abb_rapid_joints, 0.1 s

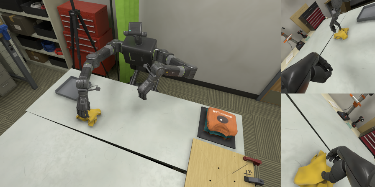R joints 113 12 -87 35 87 -65 5, 781 -128 82, -9 -3 -100, 94 32 -10, 42, tips 15 18 125, 21 75 126, 4 75 125, -13 76 122, -28 77 109. L joints 122 53 -80 97 94 -76 15, 583 210 191, -4 0 -100, -85 53 3, 0, tips 14 -44 123, 22 -52 126, 4 -49 125, -13 -51 121, -27 -53 110. Torso joints 105. Base. Camera 1309 436 1026, -65 -22 -73, -34 94 2
T_ROB_R: MoveAbsJ [112.9,11.6,-87.3,34.7,87.4,-65.1,4.6], vmax, fine, tool0;
T_ROB_R: g_MoveTo 42.0;
T_ROB_R: Set_thumb [14.8,18.4,124.5];
T_ROB_R: Set_index [21.4,75.4,125.5];
T_ROB_R: Set_middle [4.2,75.4,125.2];
T_ROB_R: Set_ring [-12.8,75.5,121.6];
T_ROB_R: Set_little [-27.7,77.5,108.9];
T_ROB_L: MoveAbsJ [122.4,52.6,-79.8,96.7,94.3,-76.5,15.0], vmax, fine, tool0;
T_ROB_L: g_MoveTo 0.0;
T_ROB_L: Set_thumb [14.2,-43.6,122.7];
T_ROB_L: Set_index [22.3,-52.0,125.9];
T_ROB_L: Set_middle [3.6,-49.5,125.3];
T_ROB_L: Set_ring [-12.5,-51.3,121.1];
T_ROB_L: Set_little [-27.3,-52.7,109.6];
Set_torso [104.6];
Set_base [0.0,0.0,0.0];

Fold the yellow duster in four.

T_ROB_R: MoveAbsJ [112.9,13.6,-90.9,39.3,88.9,-61.5,7.6], vmax, fine, tool0;
T_ROB_R: g_MoveTo 42.2;
T_ROB_R: Set_thumb [14.5,17.9,124.2];
T_ROB_R: Set_index [22.2,75.9,125.6];
T_ROB_R: Set_middle [4.3,75.5,125.2];
T_ROB_R: Set_ring [-12.7,74.9,121.7];
T_ROB_R: Set_little [-27.6,77.5,108.9];
T_ROB_L: MoveAbsJ [122.6,52.6,-79.7,96.7,94.4,-76.6,14.9], vmax, fine, tool0;
T_ROB_L: g_MoveTo 0.2;
T_ROB_L: Set_thumb [14.2,-45.7,122.0];
T_ROB_L: Set_index [21.4,-49.4,125.4];
T_ROB_L: Set_middle [3.7,-49.0,125.1];
T_ROB_L: Set_little [-27.2,-52.8,109.6];
